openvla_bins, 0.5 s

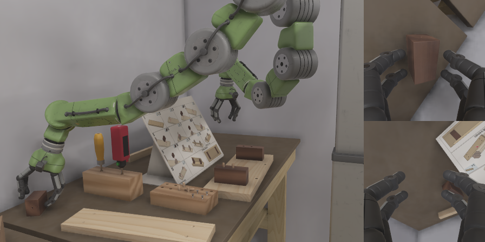R 191 -13 1523, -2 95 30, -92 10 -37, 58, tips 18 -37 147, 18 37 147, -18 37 147, -18 -37 146. L -424 221 1002, -34 93 15, -94 -33 -10, 58, tips 19 37 146, 18 -37 146, -18 -37 146, -18 37 147. Base. Camera 420, -4 -98 -17

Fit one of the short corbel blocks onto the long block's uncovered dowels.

128 128 128 128 128 128 116 128 128 128 128 128 128 128 128 128 128 128 128 128 129 128 128 128 128 97 128 124 128 128 132 128 128 132 128 128 125 128 128 128 128
